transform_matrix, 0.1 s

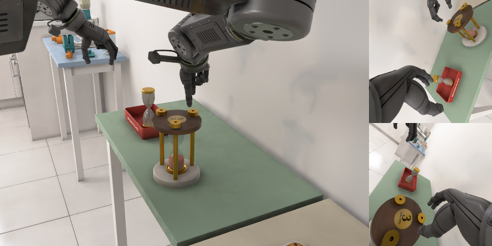R 471 -116 217, 10 2 -100, 74 67 9, 48, tips 13 9 105, 20 70 105, 6 70 105, -9 34 51, -18 33 46. L 438 208 244, 20 24 -95, -77 64 0, 50, tips 13 -7 105, 20 -71 106, 5 -70 105, -8 -34 56, -18 -32 50. Base. Camera -127 -685 533, 65 63 -42, 70 -71 1
right matrix: -0.668 0.738 0.097 0.471 0.743 0.669 0.021 -0.116 -0.049 0.086 -0.995 0.217; gripper: 0.048; thumb: 0.013 0.009 0.105; index: 0.020 0.070 0.105; middle: 0.006 0.070 0.105; ring: -0.009 0.034 0.051; little: -0.018 0.033 0.046
left matrix: -0.610 -0.766 0.204 0.438 -0.728 0.643 0.238 0.208 -0.313 -0.003 -0.950 0.244; gripper: 0.050; thumb: 0.013 -0.007 0.105; index: 0.020 -0.071 0.106; middle: 0.005 -0.070 0.105; ring: -0.008 -0.034 0.056; little: -0.018 -0.032 0.050
base: 0.000 0.000 0.000

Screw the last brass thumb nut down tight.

right matrix: -0.648 0.720 0.250 0.437 0.752 0.657 0.056 -0.124 -0.124 0.224 -0.967 0.252; gripper: 0.049; thumb: 0.013 0.008 0.105; ring: -0.009 0.034 0.053; little: -0.018 0.033 0.049
left matrix: -0.609 -0.766 0.204 0.437 -0.728 0.642 0.239 0.208 -0.315 -0.003 -0.949 0.245; gripper: 0.051; thumb: 0.013 -0.008 0.105; index: 0.020 -0.070 0.105
